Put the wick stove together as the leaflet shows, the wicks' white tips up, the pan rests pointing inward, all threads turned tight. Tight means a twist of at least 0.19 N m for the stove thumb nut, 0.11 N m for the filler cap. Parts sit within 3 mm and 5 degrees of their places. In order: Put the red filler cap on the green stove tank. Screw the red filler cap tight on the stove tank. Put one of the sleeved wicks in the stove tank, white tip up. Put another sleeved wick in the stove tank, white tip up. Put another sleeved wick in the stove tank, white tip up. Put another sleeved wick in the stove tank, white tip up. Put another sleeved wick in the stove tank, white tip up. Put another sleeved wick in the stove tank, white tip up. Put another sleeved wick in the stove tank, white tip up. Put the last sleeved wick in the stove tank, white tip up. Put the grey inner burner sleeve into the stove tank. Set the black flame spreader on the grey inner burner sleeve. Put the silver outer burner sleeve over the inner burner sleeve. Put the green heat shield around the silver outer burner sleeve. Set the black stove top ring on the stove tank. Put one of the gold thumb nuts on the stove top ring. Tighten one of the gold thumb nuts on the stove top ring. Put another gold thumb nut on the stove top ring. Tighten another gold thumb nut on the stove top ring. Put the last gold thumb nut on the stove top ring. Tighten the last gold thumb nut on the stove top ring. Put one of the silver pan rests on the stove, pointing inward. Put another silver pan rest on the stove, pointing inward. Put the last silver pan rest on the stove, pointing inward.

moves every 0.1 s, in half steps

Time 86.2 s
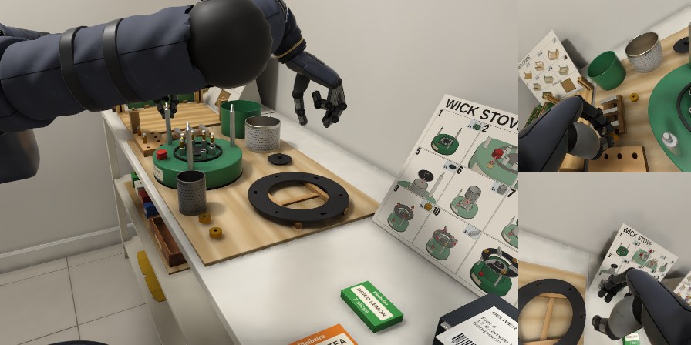C526 R531564444499600500600501504029t515524625i524569625m506569626r490540566l479539560e495516362 L440590531501600501436501424002t516462624i524445626m506446625r490459559l478459554e349550550

L584464444503500500500t500496499i500504499e622516494
L576466432504500498500t500495499e619510484
L566472419502500497500e617504475
L553476410m500503499r500499499
L539482401501500498500l501500499e601492465
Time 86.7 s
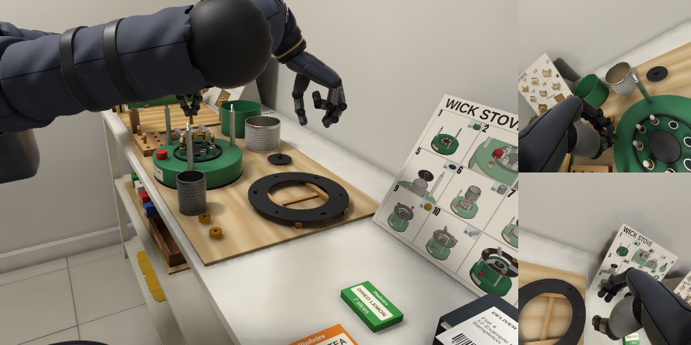C526 R531564443499600500600501504029t515524625i524569625m506569626r490540566l479539560e495516362 L459582510502600503436503424001t515462624i524446626m506446626r490458559l478459554e382552545

L526490396502500497500t500495498e593468466
L513504393t500494498i499504498m500504498e587450464
L504518401t500493498e576452461
L499528430r500500499e552466470
L497534462l500499499e529480479
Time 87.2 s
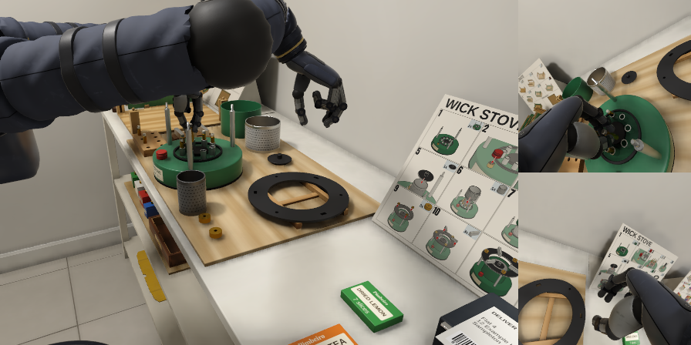C526 R532563443499600500600501504029t515524625i524569625m506569626r490540566l479539560e495516362 L462586486504600504436506424000t515462624i525447625m506447625r490458558l479459553e403542535

L497524485r500499499e511492493
hold
L500500500
hold
hold
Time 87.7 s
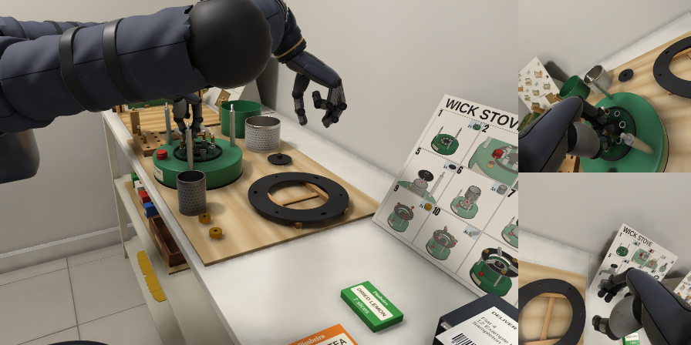C526 R531563443499600500600501504029t515524625i524569625m506569626r490540566l479539560e495516362 L462588485504600504436505424000t515461624i525447625m506447625r490457557l478458552e405541534

L498504499503500502500
L498506499505500504500e509484495
L498510499e508480493
L500514500502500501500e503484500
L500520500e502492501
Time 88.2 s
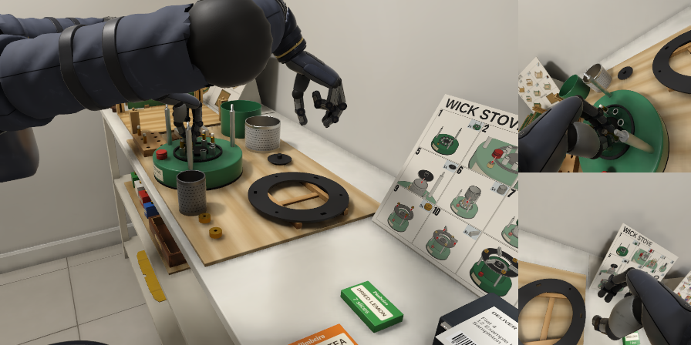C526 R531564443499600500600501504029t515524625i524569625m506569626r490540566l479539560e495516362 L461591484502600506435506424000t515461624i525447625m506447625r490457557l478458552e406538533

L499524502e502500497
L500522500e502498497
L498520499e504492498
Re498502499
hold
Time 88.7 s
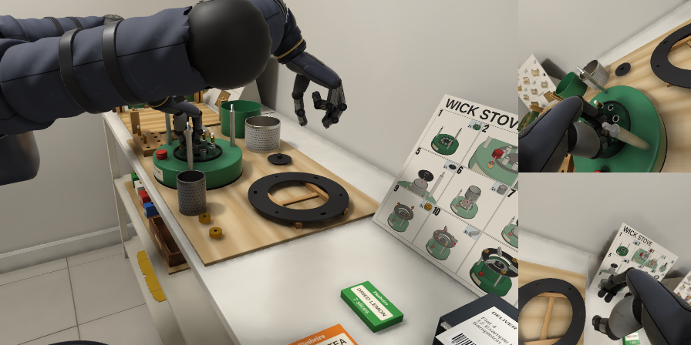C526 R532563443499600500600501504029t515524625i524569625m506569626r490540566l479539560e495517362 L461595484502600506436506424000t515461624i525447625m506447625r490457557l478458552e407537533

L502500501
hold
Li498504499
L500498500t500497499i499501500m500500499r500501502l501501501
Lt500503500i500495500m501494500l501503503
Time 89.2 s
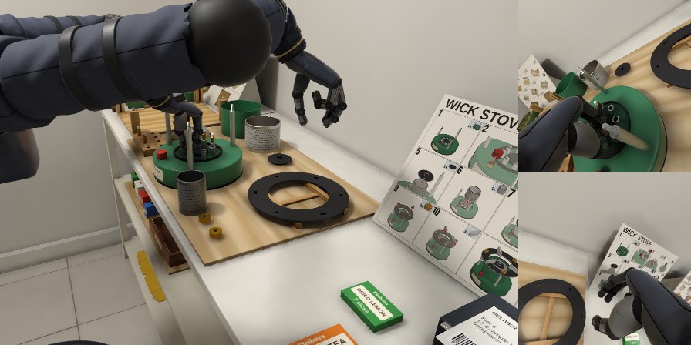C526 R531563443499600500600501504029t515524625i524569625m506569626r490540566l479539560e495516362 L461595485502600506436506424001t515462624i524446626m506446625r490458559l479459553e407536533

L500498500t500508500i500490500m501490500r500501505l501503505
L500496500t500508501l500501506
L500496500t500506500m500495500l500499504
L500492500t500502500r500500502l500500502
L500478500r500500502l500500501
